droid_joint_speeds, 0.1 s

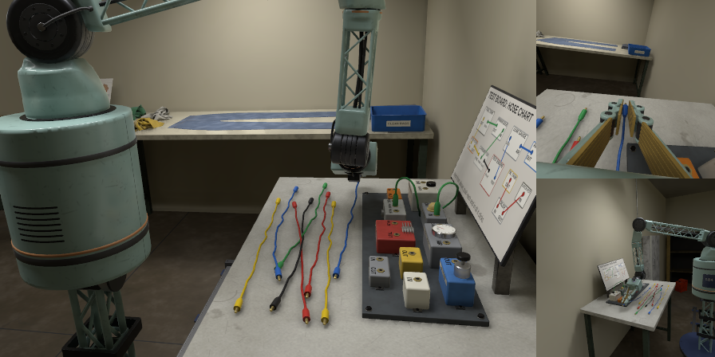R joints 72 72 113 115 65 -5, 530 -633 59, 89 -8 -45, -9 -100 0, 12. Torso joints 348. Base. Camera -886 -612 501, 93 18 -31, 17 -98 -5

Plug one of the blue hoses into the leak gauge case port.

[0.13, -0.47, -0.01, -0.91, -0.66, 0.72, 1.00, 0.000, 0.000, 0.000, 0.00]
